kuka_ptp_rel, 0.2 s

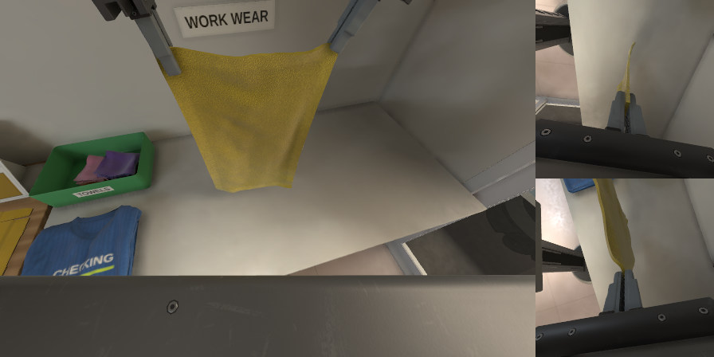R joints 145 27 -114 96 -54 57 -102, 474 -116 550, -3 43 -90, 98 17 5, 3. L joints 152 23 -112 106 -71 53 94, 428 151 536, 6 -10 -99, 98 17 4, 4. Torso joints 764. Base. Head 0 56. Camera 121 0 668, 56 0 -83, 0 -100 0

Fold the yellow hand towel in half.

R: PTP_REL {A1 1.27, A2 2.53, A3 2.34, A4 5.22, A5 -0.15, A6 -0.25, A7 4.01}
R: GRIP(5.6)
L: PTP_REL {A1 0.59, A2 1.58, A3 4.07, A4 4.58, A5 0.31, A6 0.95, A7 5.91}
L: GRIP(5.4)
